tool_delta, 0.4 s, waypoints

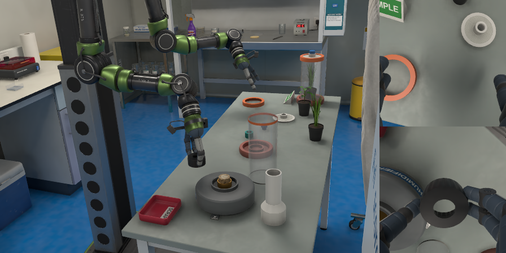R -23 595 1167, 0 100 -1, -30 1 95, 48, tips 0 -32 144, 12 32 146, -12 34 146. L 266 550 1811, 46 88 -11, -19 -2 -98, 126, tips 0 75 145, 12 -74 147, -12 -74 147. Camera 695, -3 38 92, 100 7 0

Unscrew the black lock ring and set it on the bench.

R513534558499500511485t500533488i500475493m500474493 L500500500
